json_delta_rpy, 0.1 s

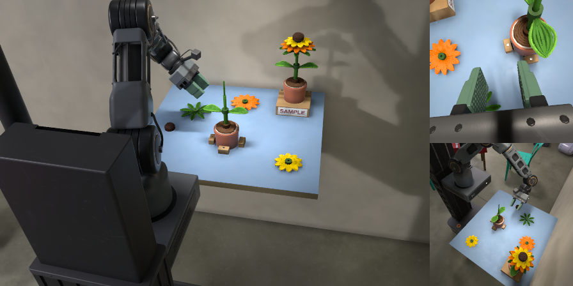R 533 -15 964, -3 -71 -70, -100 5 0, 42. Base. Camera -589 -400 1668, 75 24 -62, 25 -97 -6

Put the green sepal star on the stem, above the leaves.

{"arm": {"position": {"x": 16.3, "y": 9.5, "z": -16.7}, "rotation": {"roll": 0.5, "pitch": -0.3, "yaw": 4.8}}}
